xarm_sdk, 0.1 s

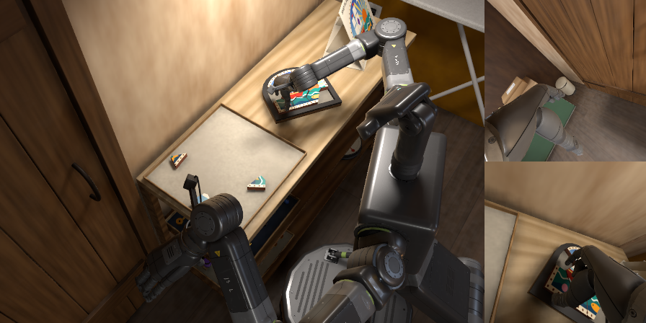R 427 -406 63, -1 -1 -100, 66 -75 0, 43, tips 15 7 125, 15 87 126, 6 44 71, -10 41 63, -21 39 57. L 447 396 364, 0 0 -100, -76 -65 0, 96, tips 15 12 123, 21 -106 124, 4 -106 125, -13 -107 122, -28 -104 102. Base. Camera 189 665 1240, 20 -54 -82, -95 -33 -1
right.set_servo_cartesian([427.3, -405.6, 62.6, -179.8, 0.6, 41.6])
right.set_gripper_position(385)
right.move_thumb(14.9, 7.0, 124.7)
right.move_index(14.9, 87.3, 125.6)
right.move_middle(6.4, 43.6, 71.4)
right.move_ring(-9.6, 41.1, 63.2)
right.move_little(-21.1, 39.3, 57.1)
left.set_servo_cartesian([446.6, 396.3, 364.2, 179.8, -0.2, -49.8])
left.set_gripper_position(850)
left.move_thumb(15.0, 12.0, 123.1)
left.move_index(21.1, -105.7, 124.2)
left.move_middle(4.0, -106.2, 125.3)
left.move_ring(-12.5, -106.9, 121.5)
left.move_little(-28.1, -104.4, 102.2)
base.move(0.0, 0.0, 0.0)

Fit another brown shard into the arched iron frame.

right.set_servo_cartesian([454.6, -371.9, 71.9, -179.9, 0.6, 43.1])
right.set_gripper_position(390)
right.move_thumb(15.0, 6.0, 124.8)
right.move_index(14.9, 87.7, 125.6)
right.move_middle(6.4, 43.6, 73.7)
right.move_ring(-9.7, 41.2, 64.3)
right.move_little(-21.0, 39.4, 58.0)
left.set_servo_cartesian([446.4, 396.2, 364.4, 179.7, -0.1, -49.8])
